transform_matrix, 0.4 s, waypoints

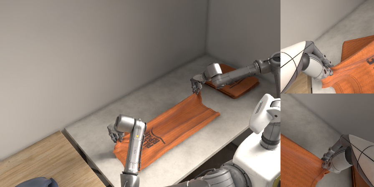R 700 -294 106, 2 0 -100, 100 1 2, 0, tips 17 42 135, 26 55 136, 4 53 135, -11 52 131. L 695 307 106, 3 0 -100, -100 0 -3, 0, tips 17 -40 135, 26 -54 136, 7 -56 136, -11 -51 132. Base. Camera -274 799 1195, 66 -45 -60, -61 -79 -8
right matrix: -0.010 1.000 0.022 0.700 1.000 0.010 0.000 -0.294 -0.001 0.022 -1.000 0.106; gripper: 0.000; thumb: 0.017 0.042 0.135; index: 0.026 0.055 0.136; middle: 0.004 0.053 0.135; ring: -0.011 0.052 0.131
left matrix: 0.004 -1.000 0.025 0.695 -1.000 -0.004 -0.005 0.307 0.005 -0.025 -1.000 0.106; gripper: 0.000; thumb: 0.017 -0.040 0.135; index: 0.026 -0.054 0.136; middle: 0.007 -0.056 0.136; ring: -0.011 -0.051 0.132
base: 0.000 0.000 0.000

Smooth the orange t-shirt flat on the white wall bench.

right matrix: -0.010 1.000 0.014 0.655 1.000 0.010 0.000 -0.295 -0.001 0.014 -1.000 0.153; thumb: 0.022 0.083 0.112; index: 0.018 0.030 0.123; middle: 0.006 0.042 0.128; ring: -0.011 0.052 0.132
left matrix: 0.003 -1.000 0.018 0.650 -1.000 -0.004 -0.005 0.308 0.005 -0.018 -1.000 0.155; thumb: 0.023 -0.083 0.112; index: 0.018 -0.029 0.123; middle: 0.005 -0.042 0.129; ring: -0.011 -0.052 0.132
